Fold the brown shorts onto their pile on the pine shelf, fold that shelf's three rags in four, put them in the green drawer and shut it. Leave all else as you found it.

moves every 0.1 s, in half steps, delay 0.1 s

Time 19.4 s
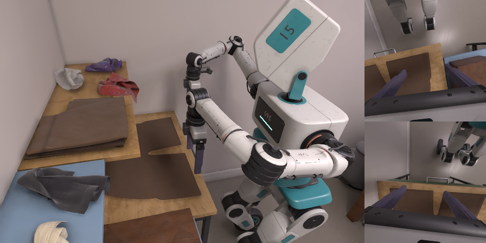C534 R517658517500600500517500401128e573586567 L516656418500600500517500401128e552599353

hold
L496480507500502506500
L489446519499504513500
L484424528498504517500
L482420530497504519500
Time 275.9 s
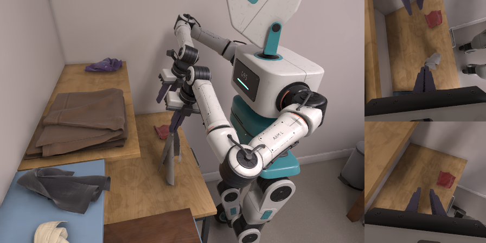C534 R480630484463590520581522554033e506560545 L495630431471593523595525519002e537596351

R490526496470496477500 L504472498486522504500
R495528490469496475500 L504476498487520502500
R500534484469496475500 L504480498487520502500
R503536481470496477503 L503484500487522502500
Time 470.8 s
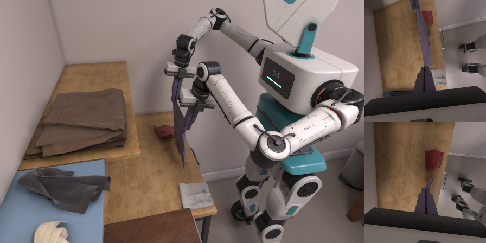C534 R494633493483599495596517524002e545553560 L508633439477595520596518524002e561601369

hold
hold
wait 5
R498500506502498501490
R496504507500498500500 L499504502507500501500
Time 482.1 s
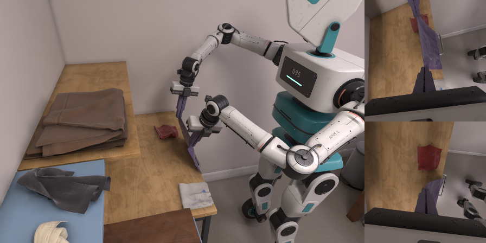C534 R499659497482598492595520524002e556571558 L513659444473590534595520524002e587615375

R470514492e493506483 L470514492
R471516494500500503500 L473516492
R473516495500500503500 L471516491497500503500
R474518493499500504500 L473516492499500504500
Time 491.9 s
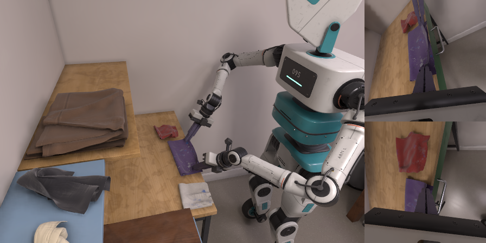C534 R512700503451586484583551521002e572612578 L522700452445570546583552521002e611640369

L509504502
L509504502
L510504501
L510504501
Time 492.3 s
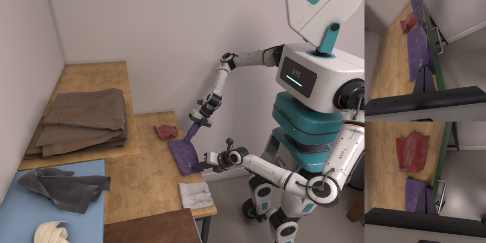C534 R512700503451586484583551521002e572612578 L523700453445570546583552521002e612641369

L509504502
hold
hold
hold
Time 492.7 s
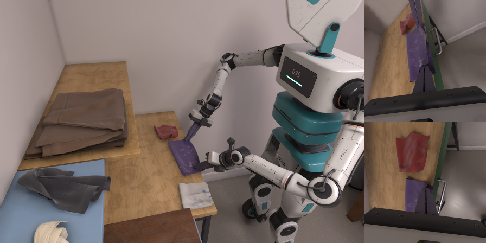C534 R512700503451586484583551521002e572612578 L525700453445570546583552521002e613641368

L507500498
R500500500500500500510 L511496496500500500510
R502500501 L508496497500500500500
R504500501500500500514 L504496498500500500514
R506500502 L504498501
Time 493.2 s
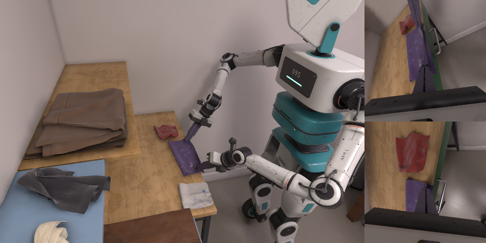C534 R512700503451586484583551521005e572612578 L527700452445570546583551521002e614641367

R506498502 L507496501
R513492503500500503500e512504510 L516490500499500502500
R522484508499500504504e523506520 L523484498499500504504
R531470513499500504500e527498526 L532470496499500504500
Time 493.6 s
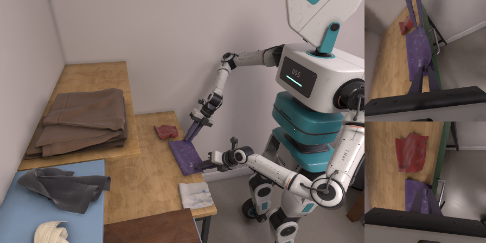C534 R515698504450585484583552521020e575613581 L529698453444570545583552521020e617642366

R532460515499500504500 L538462493499500504500
R522472508 L525472495
hold
hold
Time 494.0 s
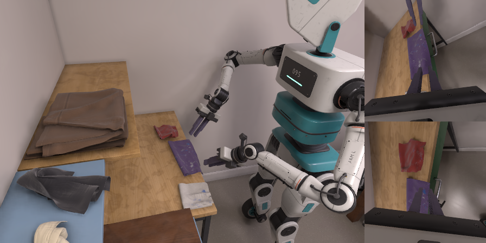C534 R520692506448584483581554520020e578611585 L535692451442568545581555521020e621641362

hold
hold
hold
R493488499500500497500 L504498498507494492500
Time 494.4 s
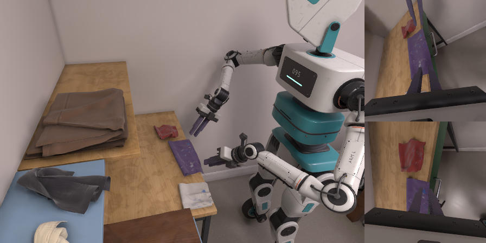C534 R520692506448584483581554520020e578611585 L535692451443569545581555521020e620641363

R489478498502500494503 L507496495513486488503
R487472497504500493500 L507496492516482485500
R487474497501500493504 L505496494514482483500
R487474497501500493500 L505496494514484483500
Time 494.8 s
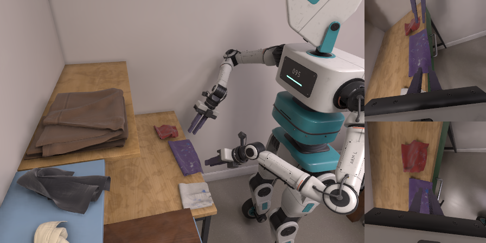C534 R517687506452587484584550521024e576608584 L536691450445570545583542536023e622641362

R487474497501500493500 L507496495516484485500
R487472497501500493500 L507496495516484485500
R486472498502500494500 L504498495515484486500
R487474497504500493500 L504498495515484486500
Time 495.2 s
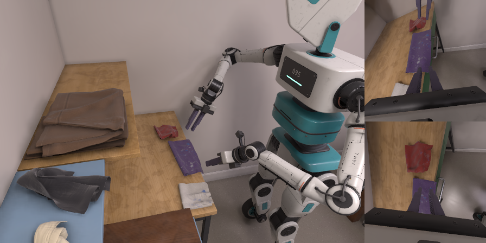C534 R514681505457589486586545522024e574606582 L538691449448571547582527550023e624642362

R487474497502500491504 L505498494516482485503
R487474497501500493500 L505498494514482483500
R489476498502500494505e485482490 L504500495514484483504
R486474498502500494500 L504498498516484485500
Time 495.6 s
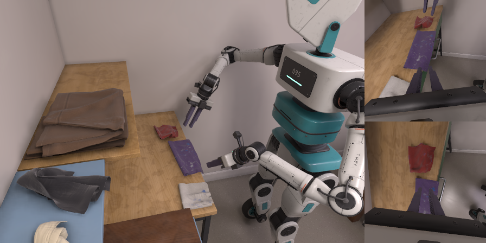C534 R512675505462592487589540522029e570603580 L539690448450572549577511563023e626643362

R487474497502500491500 L502498494516484485506
R487472497501500493500 L504500495515484486500
R489476498502500494500 L504500495513482485500
R493484499501500496500 L503500497514484483500
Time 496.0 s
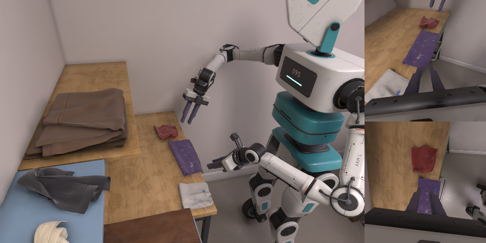C534 R509669504467594488591535523029e567600577 L539690447452572550568495573029e628644362

L501500496516484485500
L501500496516482485500
L501500496516482485503
L503500497515484486500
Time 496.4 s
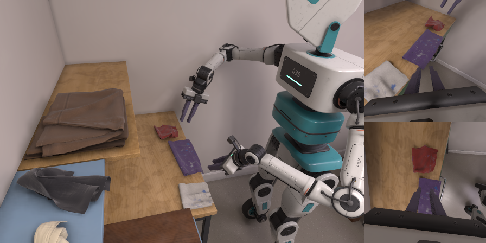C534 R509669504468594488591534523029e567600577 L540690446454571553557478579029e629645363

L501502496515484486500
L501502496514484483500
L500502497514484483504
L501502498516484485500
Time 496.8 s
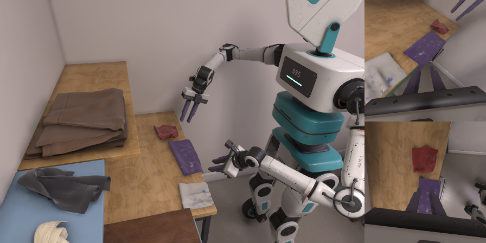C534 R509669504468594488591534523029e567600577 L540690445456570555543462582033e631646364

L503504497516482485500
L501504496515482486500e506502500
L498504496513484485500
R498500499 L500506494514484483500
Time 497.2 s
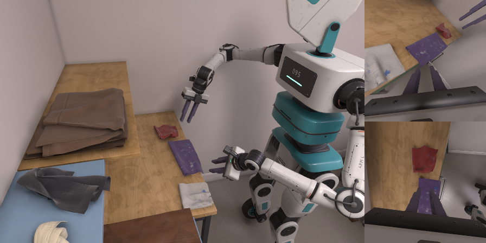C534 R509669504468594488591534523029e567600577 L540691444456569558527449582033e632647364

L500506497516484485503
L500506497516484485500
L500506497515482486500
L500506497515482486500
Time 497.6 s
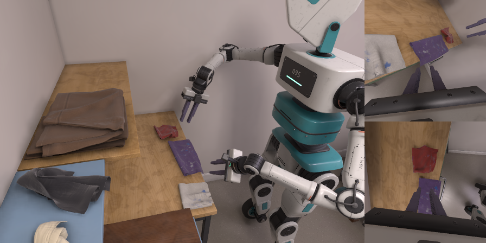C534 R508669504468594488591534523029e567600577 L540692444457567560510437577034e634648365

L500508497514484483504
L500508497514484483500
L500508497516484485500
L500508497515484486500
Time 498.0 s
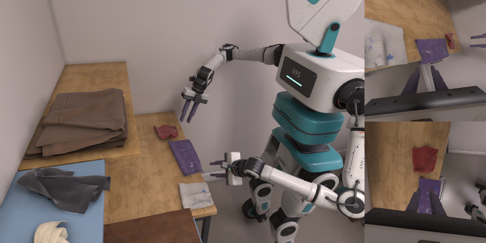C534 R508669504468594488591534523029e567600577 L540694443457565563492428569038e636650366

L497508497515482486500
L497510497516482485500
L497510497514484483503
L497510497514484483500
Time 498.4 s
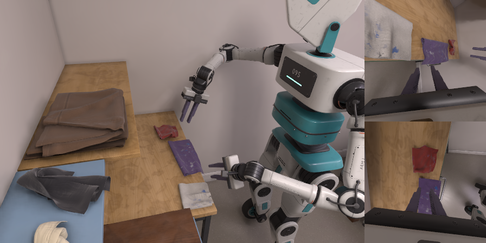C534 R508669504468594488591534523029e567600577 L539696442456563564475423558038e637651368

L498510499515484486500
L498506499509490492500
hold
hold
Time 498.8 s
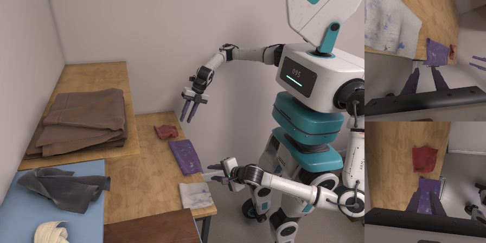C534 R508669504468594488591534523029e567600577 L539697442456561565465421551041e638652369

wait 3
L492508506500500500514
L485516514500500500528
L483518517
L483516517500500500540
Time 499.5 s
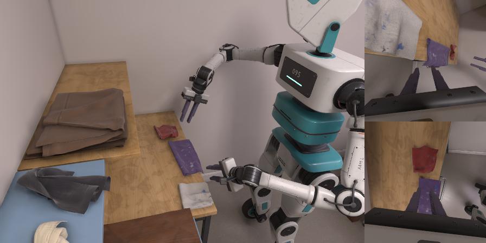C534 R508669504468594488591534523029e567600577 L537700444456561566465421551041e636653372

L483516520500500500540
L483516520497500500530
L483514520
L486514519500500500513
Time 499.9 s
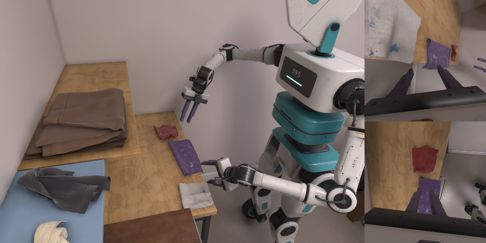C534 R508669504468594488591534523029e567600577 L533703448456562565466421551081e632655377

L487514521
L486514522500500500505
L486510525
L486508525
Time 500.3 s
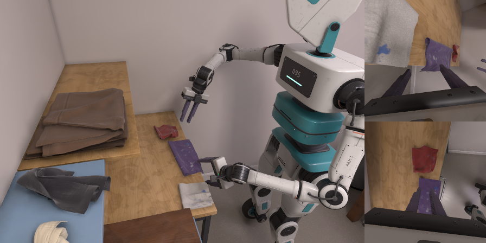C534 R508669504468594488591534523029e567600577 L530706453456562565466421551097e628656381

L489506525
L490504526
L489502528
L489502528
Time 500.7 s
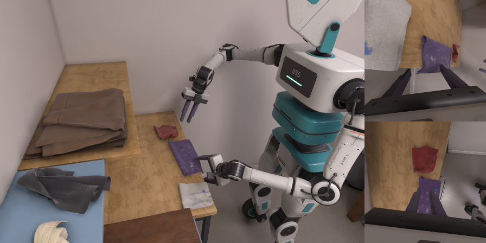C534 R508669504468594488591534523029e567600577 L528707459456562565466421551097e625656386

L494502516
hold
hold
L501498496500500500491
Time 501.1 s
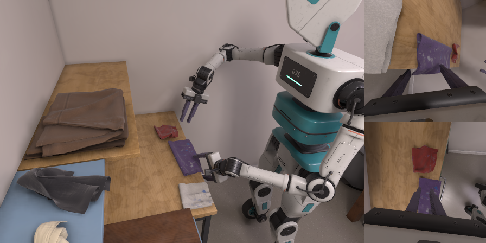C534 R508669504468594488591534523029e567600577 L527708462456562565466421551097e624657387

L502496494500500500480
L507494495
L510492498500500500469
L511492496
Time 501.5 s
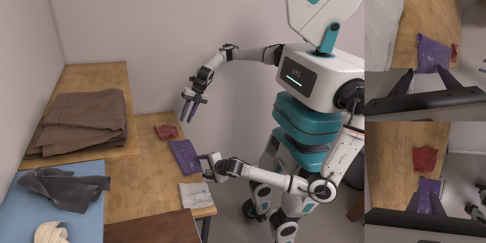C534 R508669504468594488591534523029e567600577 L528706461456562565466421551066e625657386

L511492494500500500490
L508492494
L505490494500500500489
L502490494
